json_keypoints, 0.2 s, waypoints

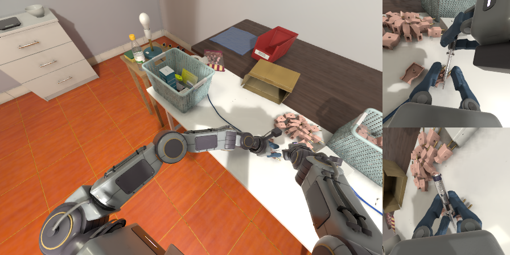R 591 -204 72, 66 -12 -74, -63 -62 -47, 4. L 561 -155 51, 44 -80 -41, -88 -48 0, 19. Base. Camera 215 37 559, 42 28 -87, 55 -83 0
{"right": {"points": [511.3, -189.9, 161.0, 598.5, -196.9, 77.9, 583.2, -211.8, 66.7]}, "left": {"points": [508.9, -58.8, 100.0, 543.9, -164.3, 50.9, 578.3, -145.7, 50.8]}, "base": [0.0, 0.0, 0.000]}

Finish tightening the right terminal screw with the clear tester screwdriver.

{"right": {"points": [510.6, -189.7, 160.4, 596.3, -198.2, 76.1, 583.5, -210.5, 66.8]}, "left": {"points": [508.9, -59.7, 100.2, 545.1, -164.2, 50.2, 576.8, -147.0, 50.2]}, "base": [-0.3, 0.2, 0.001]}
